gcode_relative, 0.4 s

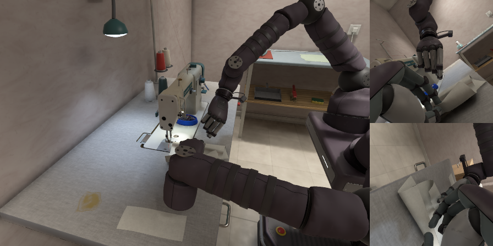R 614 117 808, 48 11 -87, -25 97 -2, 0, tips 17 30 122, 17 55 123, 7 34 79, -9 33 70, -22 31 62. L 617 243 790, 6 -67 -74, -6 74 -67, 0, tips 17 -40 138, 23 -52 142, 5 -46 139, -12 -43 136, -28 -45 121. Camera 510 798 1261, 23 -83 -51, -96 -27 0

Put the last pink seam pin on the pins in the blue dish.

T1 G91 G1 X-36.7 Y48.9 Z-12.9 A-0.6 B3.4 C4.6 S0.0
T2 G91 G1 X-0.1 Y0.1 Z0.0
